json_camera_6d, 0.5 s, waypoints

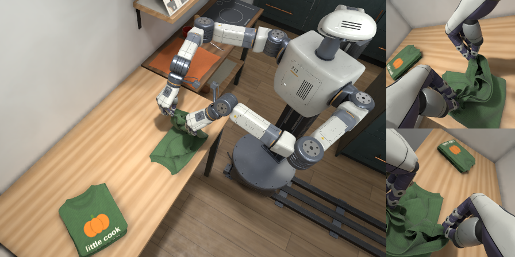R -96 -68 1182, 7 55 83, -66 65 -38, 0, tips 14 41 124, 22 49 125, 4 50 125, -12 47 122, -28 49 110. L 4 -13 1144, -5 37 93, 98 -16 12, 0, tips 14 -37 126, 20 -51 126, 3 -52 125, -13 -47 122, -28 -49 109. Base. Camera 1917, 7 -56 -83
{"right": {"position": [-0.096, -0.068, 1.182], "rotation": [0.746, 0.523, -0.412, -0.662, 0.648, -0.377], "gripper": 0.000, "thumb": [0.014, 0.041, 0.124], "index": [0.022, 0.049, 0.125], "middle": [0.004, 0.050, 0.125], "ring": [-0.012, 0.047, 0.122], "little": [-0.028, 0.049, 0.110]}, "left": {"position": [0.004, -0.013, 1.144], "rotation": [-0.192, -0.917, 0.350, 0.980, -0.160, 0.120], "gripper": 0.000, "thumb": [0.014, -0.037, 0.126], "index": [0.020, -0.051, 0.126], "middle": [0.003, -0.052, 0.125], "ring": [-0.013, -0.047, 0.122], "little": [-0.028, -0.049, 0.109]}, "base": [0.000, 0.000, 0.000]}

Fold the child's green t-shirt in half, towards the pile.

{"right": {"position": [-0.127, -0.011, 1.182], "rotation": [0.745, 0.531, -0.404, -0.662, 0.659, -0.357], "gripper": 0.000, "thumb": [0.019, 0.068, 0.110], "index": [0.018, 0.032, 0.117], "middle": [0.005, 0.043, 0.121], "ring": [-0.012, 0.048, 0.122], "little": [-0.028, 0.049, 0.110]}, "left": {"position": [-0.029, 0.047, 1.144], "rotation": [-0.193, -0.922, 0.337, 0.980, -0.166, 0.107], "gripper": 0.000, "thumb": [0.019, -0.072, 0.110], "index": [0.019, -0.033, 0.118], "middle": [0.005, -0.043, 0.121], "ring": [-0.013, -0.048, 0.122], "little": [-0.028, -0.049, 0.109]}, "base": [0.000, 0.000, 0.000]}
